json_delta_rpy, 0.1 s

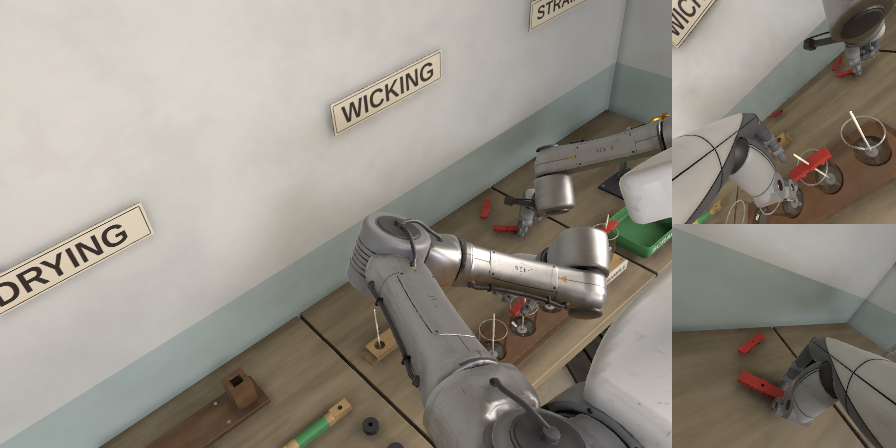R 648 -474 17, 19 10 -98, 62 -79 3, 3, tips 16 35 134, 17 63 135, 7 47 77, -10 44 69. L 443 -196 124, 4 10 -99, -100 -4 -4, 16, tips 15 -28 134, 16 -73 136, 7 -47 76, -11 -43 69. Base. Camera -53 475 1040, 66 -40 -64, -61 -78 -14

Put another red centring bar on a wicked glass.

{"right": {"position": {"x": -0.3, "y": 0.1, "z": 3.2}, "grip": 0.00, "middle": {"middle_x": 0.0, "middle_y": 0.1, "middle_z": -1.2}, "ring": {"ring_x": 0.0, "ring_y": 0.0, "ring_z": -0.9}}, "left": {"position": {"x": 5.6, "y": 7.0, "z": 14.7}, "rotation": {"roll": -0.2, "pitch": 0.1, "yaw": 0.0}, "grip": 0.14}}
